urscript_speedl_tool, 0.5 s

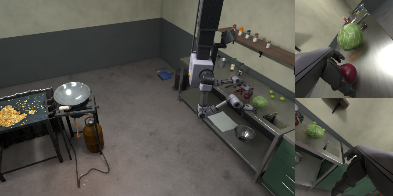R 944 1298 1526, 34 94 -2, 93 -33 17, 96, tips 15 -9 124, 26 102 125, 5 102 125, -16 102 122, -39 99 105. L 1159 1443 2037, 34 94 -1, -76 28 59, 93, tips 15 7 124, 25 -101 125, 5 -101 125, -16 -101 122, -39 -98 105. Base. Camera 1595, 0 59 80, 100 -1 0

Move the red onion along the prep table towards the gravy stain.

speedl(in_tool([0.000, 0.000, 0.000, 0.00, 0.00, 0.00]), a=5) # right
rq_move(0) # right
set_thumb([0.000, 0.000, 0.000]) # right
set_index([0.000, 0.000, 0.000]) # right
set_middle([0.000, 0.000, 0.000]) # right
set_ring([0.000, 0.000, 0.000]) # right
set_little([0.000, 0.000, 0.000]) # right
speedl(in_tool([-0.006, -0.002, -0.189, 0.00, 0.00, 0.00]), a=5) # left
rq_move(7) # left
set_thumb([0.000, 0.000, 0.000]) # left
set_index([0.000, 0.000, 0.000]) # left
set_middle([0.000, 0.000, 0.000]) # left
set_ring([0.000, 0.000, 0.000]) # left
set_little([0.000, 0.000, 0.000]) # left
set_base([0.000, 0.000, 0.000])
